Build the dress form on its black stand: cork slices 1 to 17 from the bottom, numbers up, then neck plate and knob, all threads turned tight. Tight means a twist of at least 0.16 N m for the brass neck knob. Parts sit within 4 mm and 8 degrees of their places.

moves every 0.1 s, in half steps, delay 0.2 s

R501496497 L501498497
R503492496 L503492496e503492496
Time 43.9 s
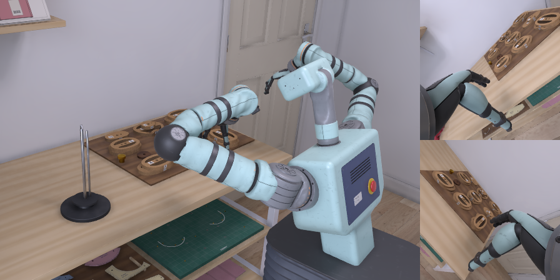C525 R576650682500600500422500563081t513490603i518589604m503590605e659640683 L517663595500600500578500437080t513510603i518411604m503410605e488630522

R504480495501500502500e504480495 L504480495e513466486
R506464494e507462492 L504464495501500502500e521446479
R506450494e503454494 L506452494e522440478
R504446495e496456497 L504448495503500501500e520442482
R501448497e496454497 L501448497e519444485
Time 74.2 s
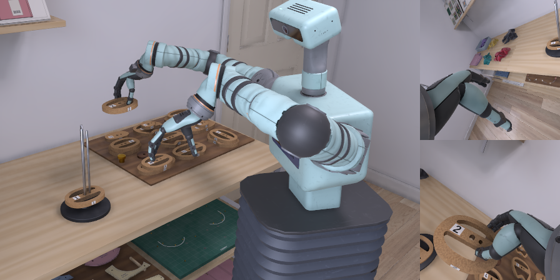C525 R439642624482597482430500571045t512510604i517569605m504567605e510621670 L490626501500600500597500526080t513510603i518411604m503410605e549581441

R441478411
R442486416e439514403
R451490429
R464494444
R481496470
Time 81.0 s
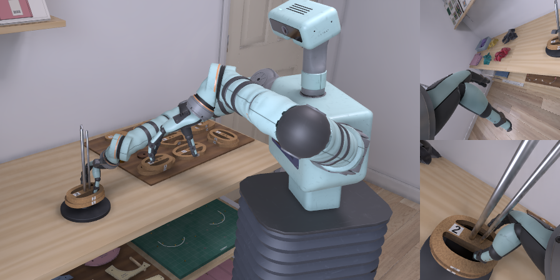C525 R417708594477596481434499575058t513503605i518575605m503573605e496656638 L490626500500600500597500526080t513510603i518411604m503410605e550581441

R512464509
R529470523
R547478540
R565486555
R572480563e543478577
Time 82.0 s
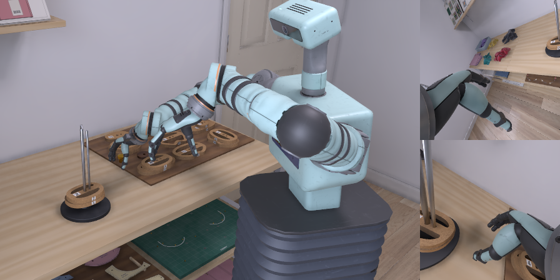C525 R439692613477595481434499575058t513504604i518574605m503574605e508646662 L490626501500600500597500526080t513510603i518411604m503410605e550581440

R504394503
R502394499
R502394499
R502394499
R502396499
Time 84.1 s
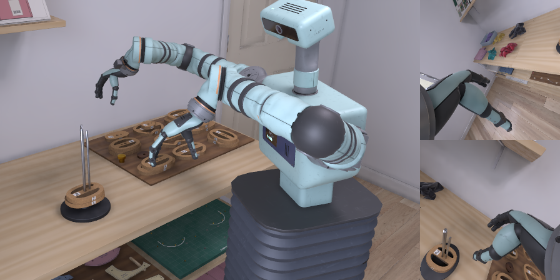C525 R428634602480596478425499567058t513504604i518574605m503574605e485614661 L491626494500600500593500537080t513510603i518411604m503410605e556581443

B524469571
B523470568
B520473562
B517477553
B513482542
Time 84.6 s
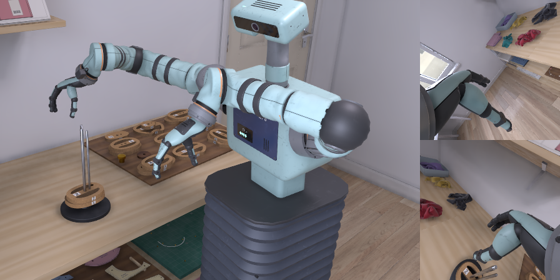C525 R404635571486596474411500545058t513504604i518574605m503574605e444613643 L492626484500600500580500561080t513510603i518411604m503410605e570581450

B509488528
B504494514
hold
hold
hold
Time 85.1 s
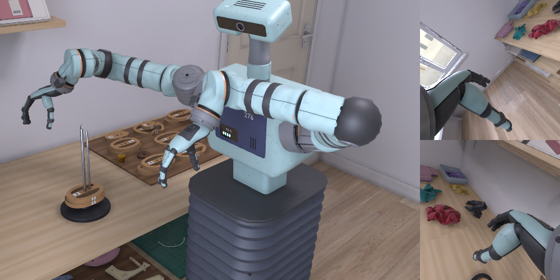C525 R395635552490596472405500532058t513504604i518574605m503574605e425613629 L495626478500600500570500571080t513510603i518411604m503410605e577581456

hold
hold
hold
hold
hold
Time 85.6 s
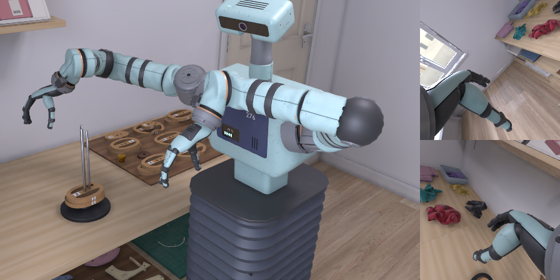C525 R395635552490596472405500532058t513504604i518574605m503574605e425613629 L495626478500600500570500571080t513510603i518411604m503410605e577581456

hold
Re496520493
Re493544483
Re492562473
Re494566469
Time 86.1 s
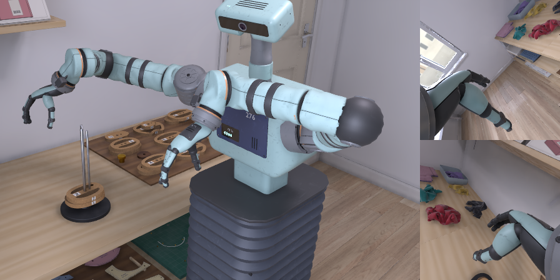C525 R395634552490595472405499532058t513504604i518574605m503574605e425615628 L496626478500600500570500571080t513510603i518411604m503410605e577581456

Re497562465
Re499548469
hold
hold
R502498503500498500500
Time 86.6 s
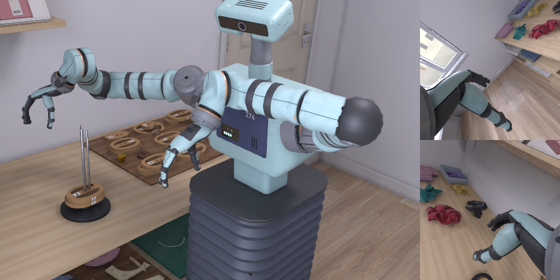C525 R395634552490595472405500532058t513504604i518574605m503574605e424630622 L495626478500600500570500571080t513510603i518411604m503410605e577581456

R502506520500490500500
R502514536500480500500e517548530
R500522553500472500500e526560547
R499526564501466502500e537568555
R497528568503464501500e543572549
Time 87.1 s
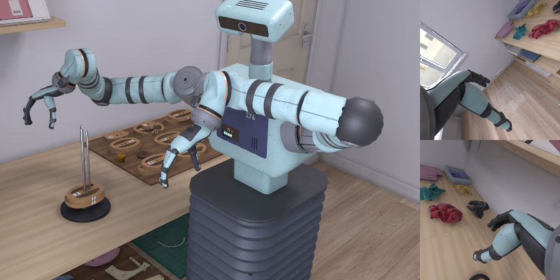C525 R395636556493595471403500524058t513504604i518574605m503574605e426636625 L495626477500600500570500571080t513510603i518411604m503410605e577581456

R497528568503462501500e546576534
R498528567503462501500e546578518
R498528565503464501500
R498528565503464501500
R500528566501462502500
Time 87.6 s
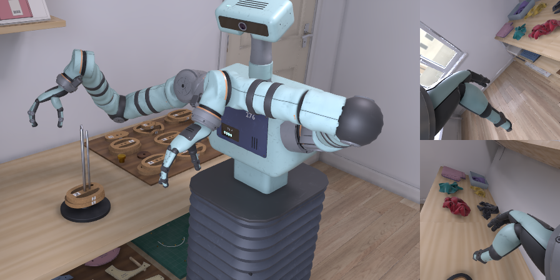C525 R394644572502596470400500494058t513504604i518574605m503574605e438657636 L495626478500600500570500571080t513510603i518411604m503410605e577581456

R500528566501462502500e530538501
R498528565503464501500e523528501
R498528565503464501500e518516508
R499528564503462501500e516508512
R500528566503462501500e511502517
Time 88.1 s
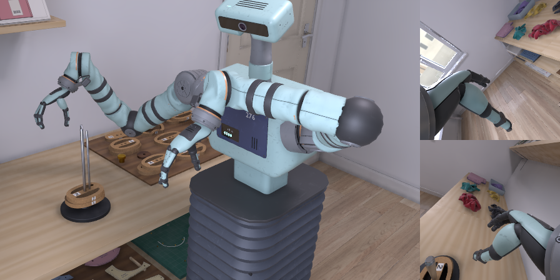C525 R393654593512596473410499457058t513504604i518574605m503574605e448669638 L495626478500600500570500571080t513510603i518411604m503410605e577581456

R500528566502464499500e512492530
R502528565502464499500e512484539
R505526563503464501500e511482537
R509526561501464502500e513478541
R513526561501462502500e517472550
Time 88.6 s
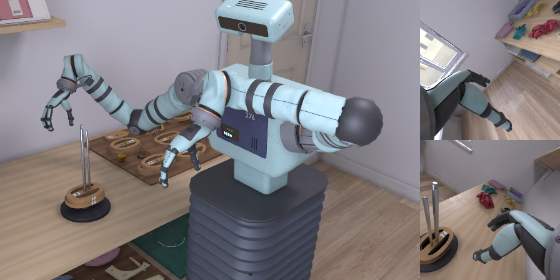C525 R393662611520596480431499428058t513504604i518574605m503574605e452669645 L495626478500600500570500571080t513510603i518411604m503410605e577581456

R517528559503462501500e517470548
R521528559503464501500e517470543
R525528557501464502500e520466544
R528528555501464502500e520464544
R533528555500464500500e518462540
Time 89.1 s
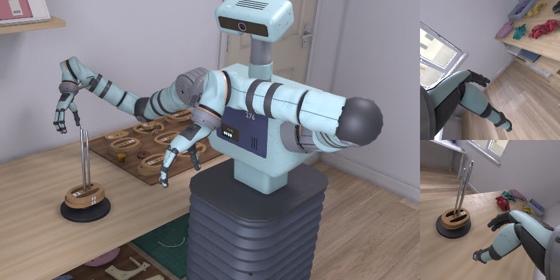C525 R396671628525596489460500408058t513504604i518574605m503574605e457662657 L495626478500600500570500571080t513510603i518411604m503410605e577581456

R535528554502462499500e518462536
R537526555503462501500e516460532
R537526555501464502500e515460531
R535528554501464502500e512460525
R536528553500462500500e506464519
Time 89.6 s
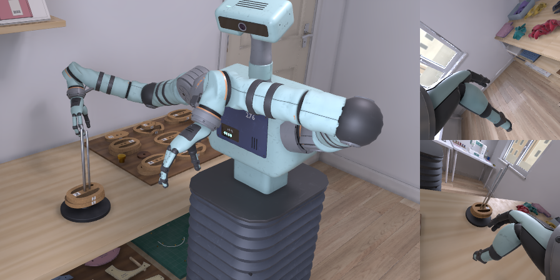C525 R405680644527596498495500400058t513504604i518574605m503574605e462651668 L495626478500600500570500571080t513510603i518411604m503410605e577581456

R536526553500462500500e504466516
R535528554501464502500e505470513
R536528556501464502500e504472511
R537528555501462502500e503476510
R536528553501462502500e499484507
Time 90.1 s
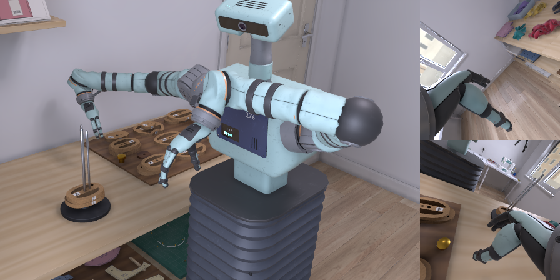C525 R414689659525596507529499404058t513504604i518574605m503574605e465642674 L495626478500600500570500571080t513510603i518411604m503410605e577581456

R536528553502464499500e505488504
R536528556502464499500e506492503
R533526555501466502500e509500504
R529526548501474502500e506504503
R523524542500484500500e504502500
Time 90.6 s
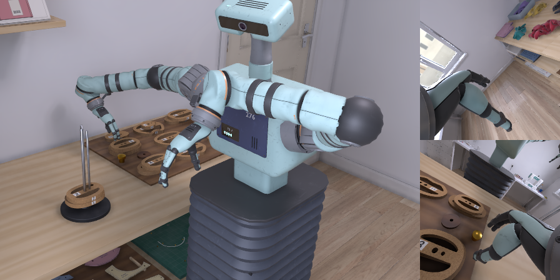C525 R423698675521597515560500420058t513504604i518574605m503574605e466637676 L495626478500600500570500571080t513510603i518411604m503410605e577581456

R517522539500490500500e500512496
R513518532
R508510518
hold
hold
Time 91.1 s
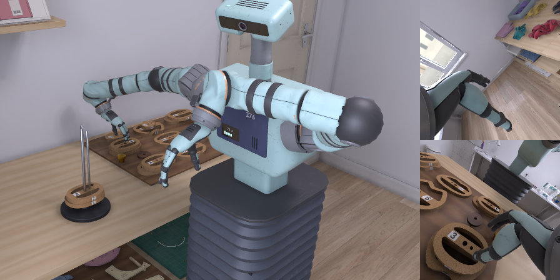C525 R429705687518597518571499430058t513504604i518574605m503574605e468640676 L495626478500600500570500571080t513510603i518411604m503410605e577581456

hold
hold
hold
R502496499
hold
R502496499
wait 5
R506518499
R508538498500498500500
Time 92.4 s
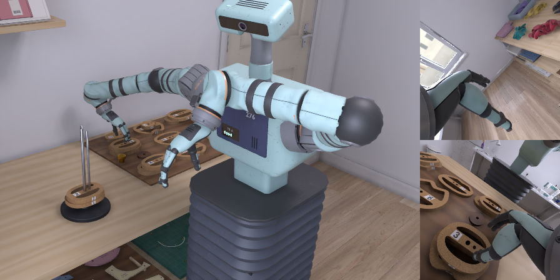C525 R429705687518597518571500430058t513504604i518574605m503574605e467640676 L495626478500600500570500571080t513510603i518411604m503410605e577581456

R508536498
R505526497t500502500i500498500m500498500
R504520500t500505500i500497500
R503514501t500502500i500499500
R503506501
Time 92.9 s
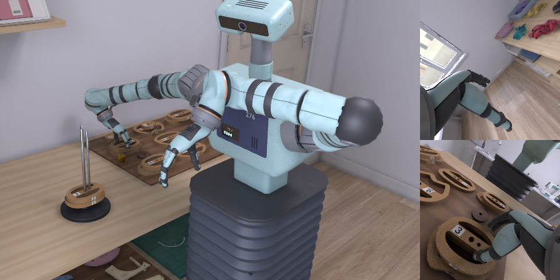C525 R430713687518597518572499430057t513504604i518574605m503574605e467646673 L495626478500600500570500571080t513510603i518411604m503410605e577581456

R502500499
hold
Rt500502500i500497500m500497500
Rt500505500i500495500m500495500
Ri500495500m500495500
Rt500499500i500501500m500495500
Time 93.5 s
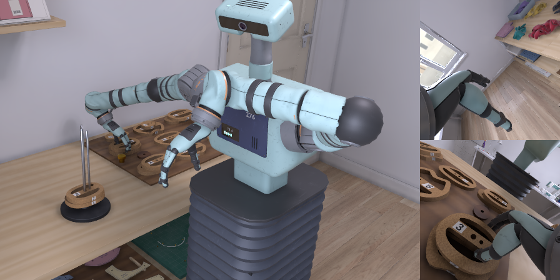C525 R430716687518597518572500431053t513507605i518572605m503572605e466648672 L495626478500600500570500571080t513510603i518411604m503410605e577581456

Rt500499500i500501500m500495500
Rt500508500i500495500m500499500
Rt501518498i500490499m500497499
Rt501524497i500486499m500495499
Rt501521497
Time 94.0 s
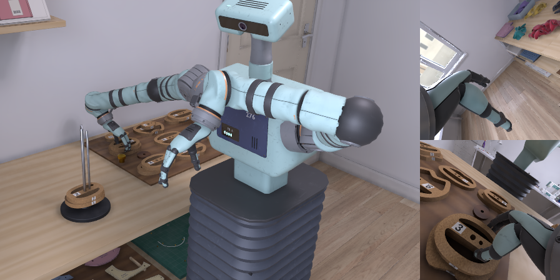C525 R430716687518597518572500431048t513508605i518570605m503567605e466648672 L495626478500600500570500571080t513510603i518411604m503410605e577581456

Rt502522496i499485498m500492498
hold
hold
R502478499
R502458499
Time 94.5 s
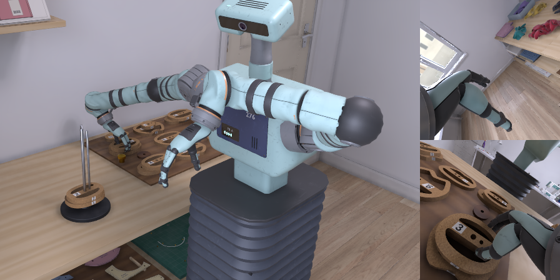C525 R430716687518597518572500431046t512510604i518569605m503567605e466648672 L495626478500600500570500571080t513510603i518411604m503410605e577581456

R503452501
R504456500
R504472500
R503488501
hold
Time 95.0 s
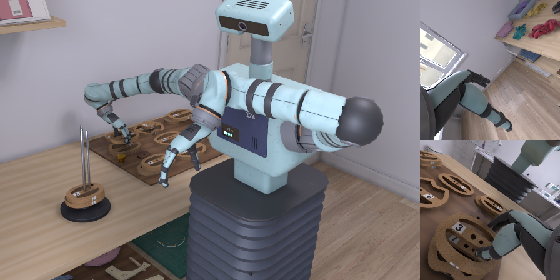C525 R430706687518597519572500431046t513510604i518569605m503567605e468641676 L495626478500600500570500571080t513510603i518411604m503410605e577581456

R502498499
hold
B493504494
B482512484
B471520474
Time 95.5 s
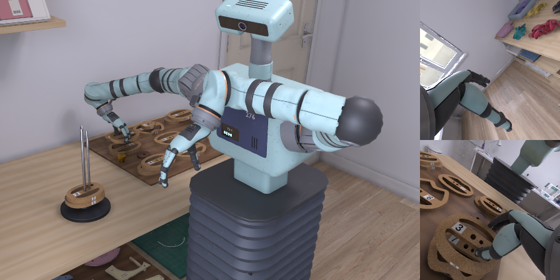C525 R430706687518597518572500430046t513510604i518569605m503567605e468640676 L495626478500600500570500571080t513510603i518411604m503410605e577581456

B462526466
B455530460
B452533456
B452534456
B455531460
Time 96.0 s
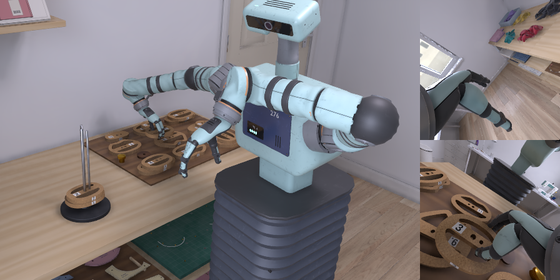C525 R468706705520597516563500422046t513510604i518569605m503567605e500640688 L508626489500600500579500562080t513510603i518411604m503410605e585581457

B462526466
B471519474
B482512484
hold
hold
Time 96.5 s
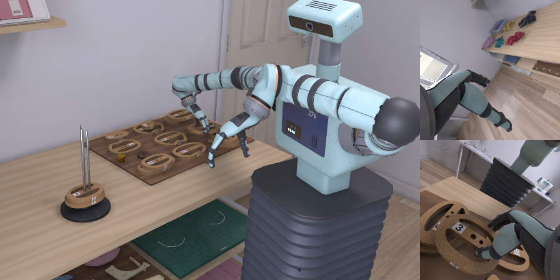C525 R511706718522597513552500415046t513510604i518569605m503567605e542641698 L523626499499600500586501551080t513510603i518411604m503410605e594581458

hold
hold
hold
hold
hold
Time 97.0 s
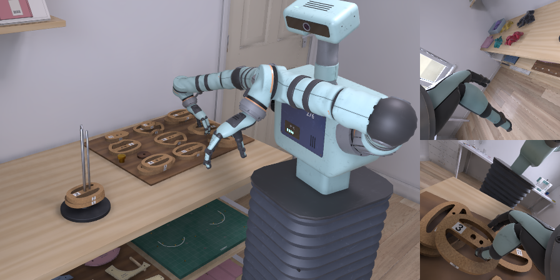C525 R510706718523597513552499415046t513510604i518569605m503567605e545641698 L520626499500600500586500551080t513510603i518411604m503410605e594581458

hold
hold
hold
hold
Re493476504
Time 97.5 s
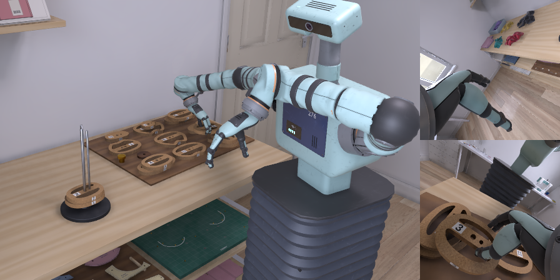C525 R510706718522597513552500415046t513510604i518569605m503567605e545640698 L521626499500600500586500551080t513510603i518411604m503410605e595581457

Rt501522496e481454506
Re477450504
R502496499e473456501
Re471458498
Re475466496
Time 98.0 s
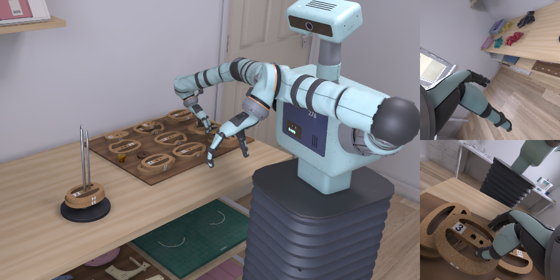C525 R511706718522597513552500415046t512510604i518569605m503567605e542633699 L522626499500600500586500551080t513510603i518411604m503410605e595581457

hold
hold
hold
hold
R502496499500510500500
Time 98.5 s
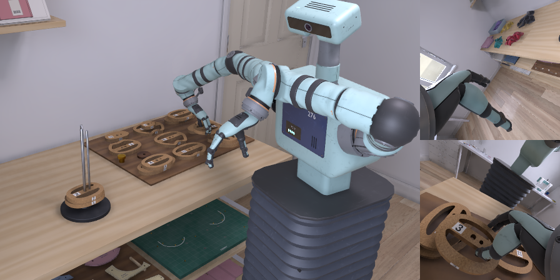C525 R511706718522597513552500415046t512510604i518569605m503567605e538626699 L521626499500600500586500551080t513510603i518411604m503410605e595581457

R503496501499522503500e514516504
R503496501499530503500
R503496501499534503500
R503494501499536503500
R503494501499538503500
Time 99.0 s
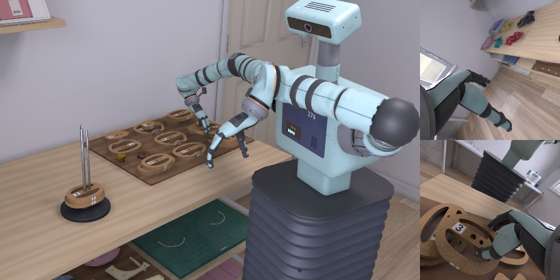C525 R510706718523597509536500407046t512510604i518569605m503567605e540628699 L521626499500600500586500551080t513510603i518411604m503410605e595581457

R503496501499538503500
R504496500499536503500
R504496500500536504500e532516505
R503494501500538504500e536522503
R503494501501538502500e538526499
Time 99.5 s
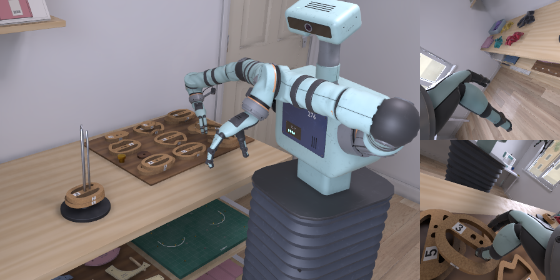C525 R511705718522597500502500400046t512510604i518569605m503567605e547633700 L521626499500600500586500551080t513510603i518411604m503410605e595581457

R504496500501536502500e540530498
R502496499500536504500e542528497
R502496499500538504500e544528494
R504496500502538503500e543528495
R504494500502536503500e544524492
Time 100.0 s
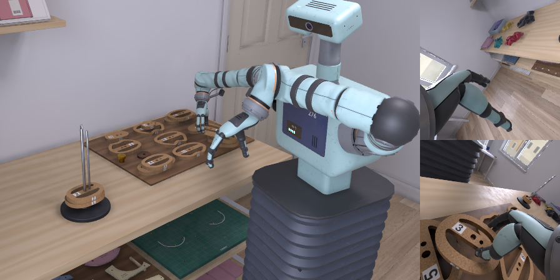C525 R511705718518598493466500406046t512510604i518569605m503567605e559640700 L521626499500600500586500551080t513510603i518411604m503410605e595581457

R504496500501536502500e540524489
R503496501501536502500
R502496499502536503500
R503496498502538503500
R504494500502538503500
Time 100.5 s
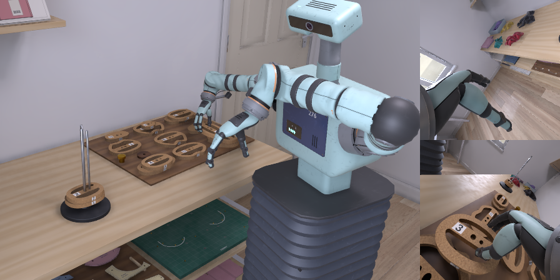C525 R511705718513599489436500423046t512510604i518569605m503567605e570646698 L522626500500600500586500551080t513510603i518411604m503410605e595581457

R504494500501536502500
R502496499501536502500
R502496499502538503500
R503496498502538503500
R503494498503536501500
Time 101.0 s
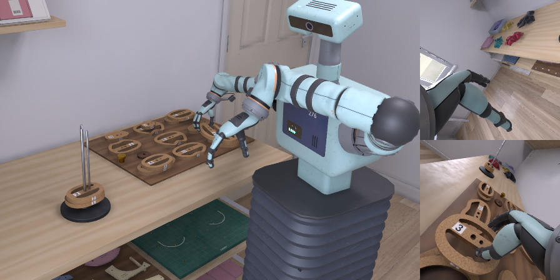C525 R511704718507599488413500451046t512510604i518569605m503567605e582647695 L522626500500600500586500551080t513510603i518411604m503410605e595581457

R502494499503536501500
R503496498503536501500
R503496498503536501500e528518480
R503494498503538501500e526526476
R502494499503538501500e522530474
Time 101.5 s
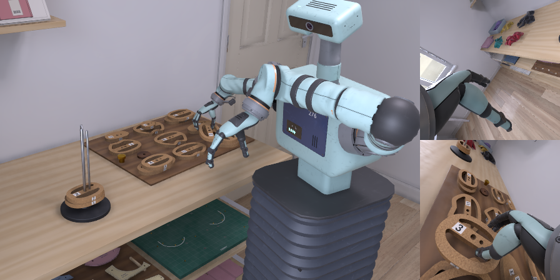C525 R511704718502599488401501484046t512510604i518569605m503567605e591647692 L522626500500600500586500551080t513510603i518411604m503410605e594581458

R502494499503536501500
R502496499503536501500
R503496498503536501500e518510483
R503496496503536501500e511530475
R501496497502538499500e507532476
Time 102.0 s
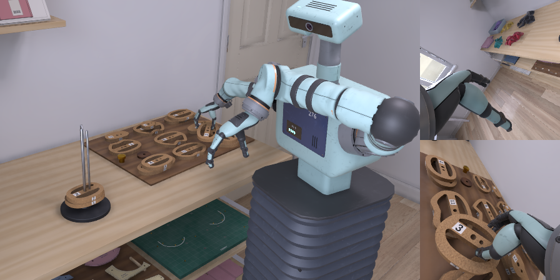C525 R511703718498600491402500519046t512510604i518569605m503567605e598652686 L522626499500600500586500551080t513510603i518411604m503410605e595581458

R502496499502538499500
R502496499503536498500
R502496499503536498500e498522485
R502494499502538499500
R501494497502538499500
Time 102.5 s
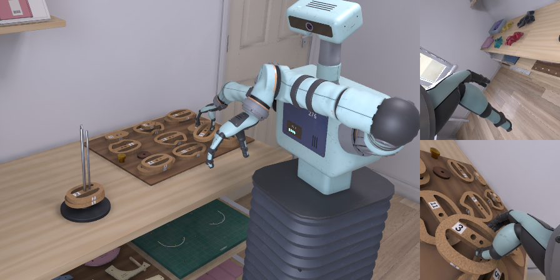C525 R511703718497600495415500552046t512510604i518569605m503567605e600658681 L522626499500600500586500551080t513510603i518411604m503410605e595581458

R501496497502538499500
R502496499502538499500
R502496499501536497500
R499496498501536497500
R500496500503538496500
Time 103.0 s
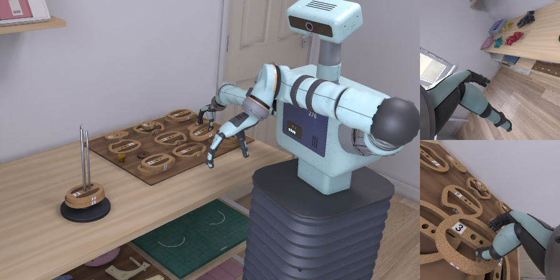C525 R511703718496600497439500579046t512510604i518569605m503567605e598665677 L522626499500600500586500551080t513510603i518411604m503410605e595581458

R502496499503538496500
R502494499501536497500
R502494499501536497500
R500496500501536497500
R500496500501530497500
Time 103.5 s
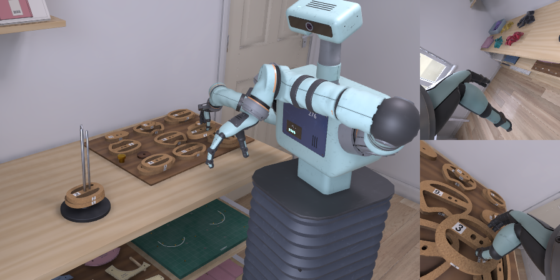C525 R511702718499600499470500595046t512510604i518569605m503567605e590671675 L522626499500600500586500551080t513510603i518411604m503410605e595581458

R502496499502524499500
hold
R502498499500504500500
hold
hold
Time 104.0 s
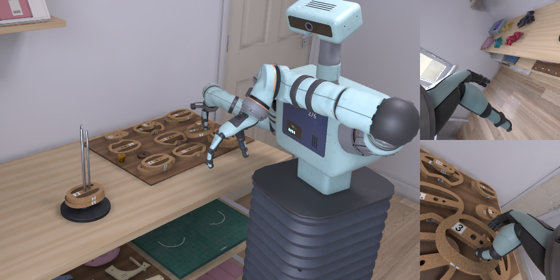C525 R511702718500600501491499600046t512510604i518569605m503567605e583677673 L521626499500600500586500551080t513510603i518411604m503410605e595581458

R484484484500494500500
R463470466499490503500
R446460452498486505500
R437452444498484505500
R432450439498484505500
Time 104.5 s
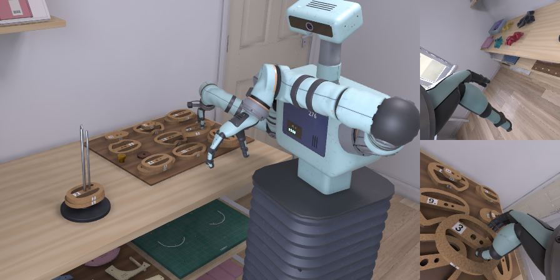C525 R505698713499600500486500599046t512510604i518569605m503567605e579678673 L522626499500600500586500551080t513510603i518411604m503410605e595581458

R432450439498484505500
R435452440498482505500
R435452440498482505500e420508487
R435450437498482505500e416506480
R439450436498484505500e412506469
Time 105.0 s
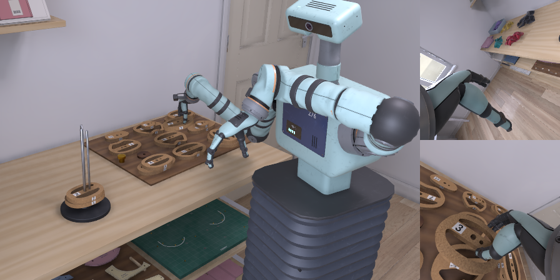C525 R486686697494600498470500596046t512510604i518569605m503567605e560683670 L521626499500600500586500551080t513510603i518411604m503410605e594581458

R440448433497484506500e408506458
R443448431496482505500
R447448429498482505500e391510394
R450448427498482505500e388502365
R455448422496482505500e400484370
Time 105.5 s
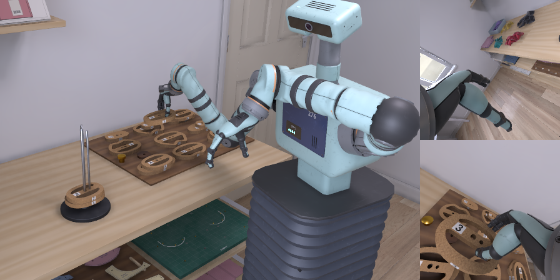C525 R468672679490599495455500589046t512510604i518569605m503567605e535685660 L521626499500600500586500551080t513510603i518411604m503410605e595581458

R458448420496482505500e420472389
R461446421498482505500e436464405
R461446421497482506500e446460416
R462448420496482505500e455458422
R462448420496482505500e460454424
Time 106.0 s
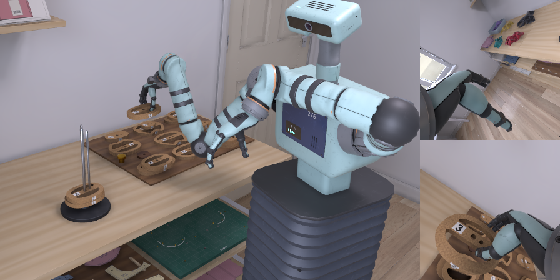C525 R456659657486599490441500580046t512510604i518569605m503567605e510680627 L521626499500600500586500551080t513510603i518411604m503410605e595581458

R460448419496482505500e467452424
R460448419496482505500e474450428
R460450419496484505500e481450433
R458456420496486505500e485456444
R455460420497490504500e489464463
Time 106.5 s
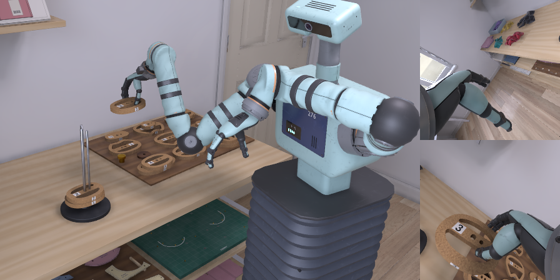C525 R444645634485598484428500569046t512510604i518569605m503567605e499666606 L521626499500600500586500551080t513510603i518411604m503410605e595581458

R452466417497494504500e491470475
R447474417e491474484
R445480418497502502500e490474490
R444486419497508502500
R446490423498510501500
